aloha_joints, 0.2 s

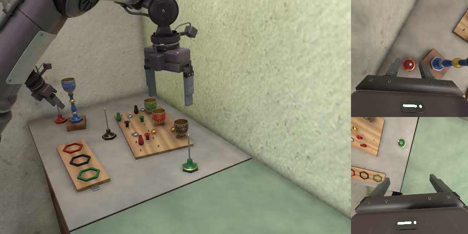R joints 147 27 -144 87 -75 49 132, 527 -262 1112, 0 0 -100, 0 -100 0, 110. L joints 109 71 -123 87 -46 -3 -72, 603 466 900, 52 2 -86, 4 -100 0, 52. Torso joints 688. Base. Camera -41 -788 1406, 68 61 -42, 65 -76 -6
[1.902, 1.248, -2.145, 1.515, -0.796, -0.049, -1.262, 0.47, 2.558, 0.480, -2.508, 1.514, -1.303, 0.848, 2.304, 1.00, 0.688, 0.000, 0.000, 0.000]

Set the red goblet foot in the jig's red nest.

[1.830, 1.232, -2.155, 1.495, -0.715, -0.058, -1.262, 0.47, 2.558, 0.481, -2.508, 1.515, -1.303, 0.848, 2.304, 1.00, 0.688, 0.000, 0.000, 0.000]
